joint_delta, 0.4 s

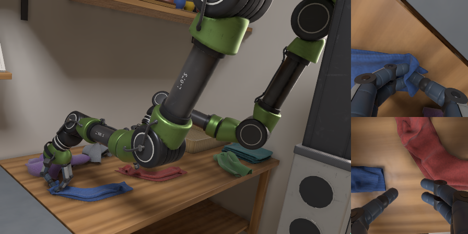R joints -16 10 90 38 -88 109, 513 -25 77, 0 0 -100, 0 -100 0, 34, tips 0 -26 145, 12 25 147, -12 25 147. L joints -1 16 72 -26 -56 -137, 620 254 16, 0 0 -100, 83 56 0, 0, tips 0 7 141, 12 -8 144, -12 -7 144. Torso joints 697. Base. Camera -266 745 533, 63 -74 -23, -74 -66 13

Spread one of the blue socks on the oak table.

R500501500500500500501t500500500i500500500m500500500 L496493504498498504500t500484492i500513494m500513494 B500500500
